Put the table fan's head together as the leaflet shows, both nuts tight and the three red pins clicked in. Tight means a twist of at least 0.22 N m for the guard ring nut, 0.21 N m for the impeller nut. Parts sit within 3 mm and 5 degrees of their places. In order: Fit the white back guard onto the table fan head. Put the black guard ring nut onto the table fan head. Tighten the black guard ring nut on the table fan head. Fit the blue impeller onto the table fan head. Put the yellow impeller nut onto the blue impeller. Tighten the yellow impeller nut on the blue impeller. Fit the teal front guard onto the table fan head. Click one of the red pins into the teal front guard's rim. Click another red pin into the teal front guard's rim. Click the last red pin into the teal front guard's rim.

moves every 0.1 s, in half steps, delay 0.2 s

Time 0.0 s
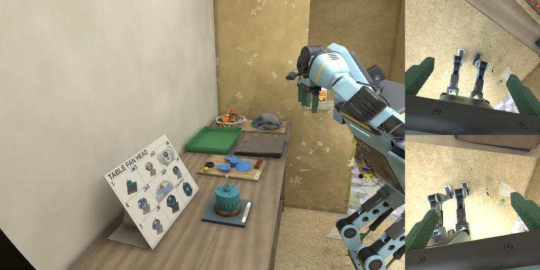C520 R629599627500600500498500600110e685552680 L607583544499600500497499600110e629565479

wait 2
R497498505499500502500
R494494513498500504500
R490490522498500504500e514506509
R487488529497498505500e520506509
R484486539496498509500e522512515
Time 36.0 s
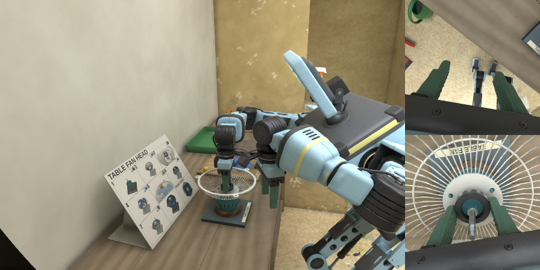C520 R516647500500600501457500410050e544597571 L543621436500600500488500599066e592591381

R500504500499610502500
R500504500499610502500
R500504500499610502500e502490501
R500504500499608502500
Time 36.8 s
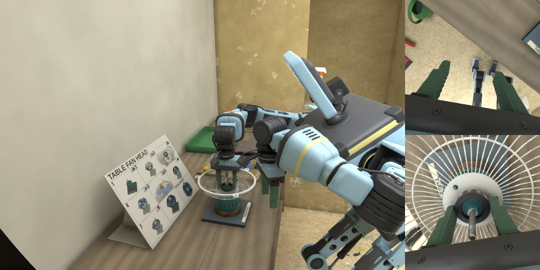C520 R516647500501600500414501552050e545593571 L543621436500600500488500599066e592591381

R500504500501610503500
R500504500501610503500
R500504500501610503500e504486497
R500504500502610501500
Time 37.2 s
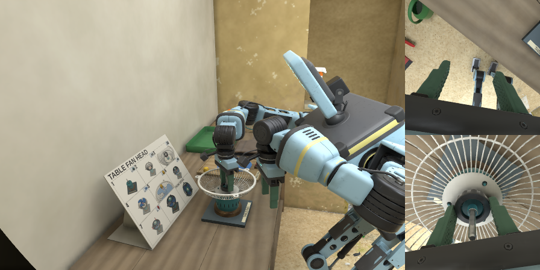C520 R516647500500600499481501598050e546591571 L543621436500600500488500599066e592591381

R500504500500610500500e504484495
R500504500500610500500
R500504500502608501500
R500504500500608500500e505482494
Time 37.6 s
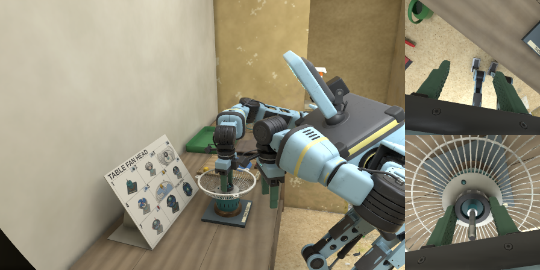C520 R516647500500600500560500580050e547587571 L543621436500600500488500599066e592591381

R500504500500610500500
R500504500500602500500
R500504500500564500500
hold
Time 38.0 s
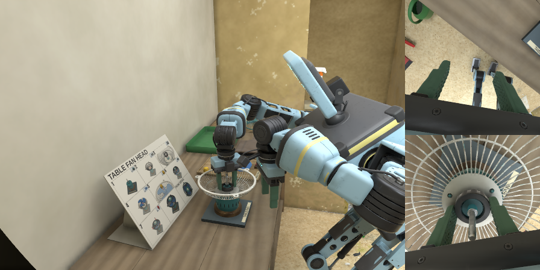C520 R516647500500600500599500512050e548584570 L543621436500600500488500599066e592591381

hold
R500504500500500500500
hold
R500500500
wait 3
R500500500500500500514
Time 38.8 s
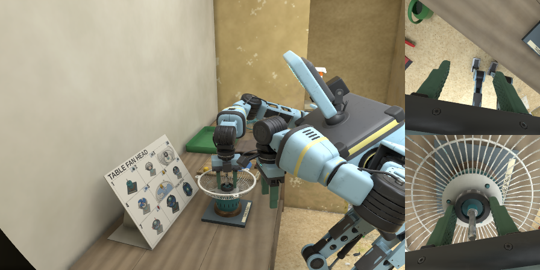C520 R516647500500600500600500502050e548584570 L543621436500600500488500599066e592591381

R500500500500500500509
hold
hold
R500500500500496500500
R500502500500460500500
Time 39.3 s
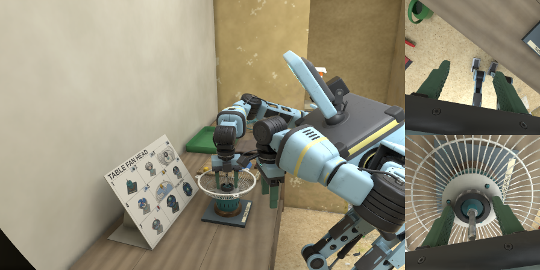C520 R516647500500600500600500502059e548584570 L543621436500600500488500599066e592591381

R500502500500416500500
R500502500500392500500e495514502
R499502502500386500500
R500500500500386500500
